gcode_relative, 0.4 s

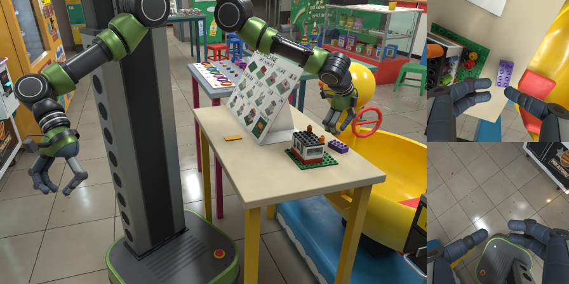R 189 -381 120, 25 -35 -91, -86 -51 -4, 30, tips 0 -24 130, 12 23 131, -12 23 131. L 428 439 72, 0 -1 -100, 17 99 -1, 19, tips 0 18 130, 12 -18 131, -12 -17 131. Base. Camera 861 -494 542, -67 58 -46, 67 74 -3

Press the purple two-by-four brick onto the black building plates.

T1 G91 G1 X0.0 Y0.0 Z0.0 A0.0 B0.0 C0.0 S30.1
T2 G91 G1 X-0.6 Y5.1 Z-18.6 A-0.3 B0.2 C-1.9 S19.3
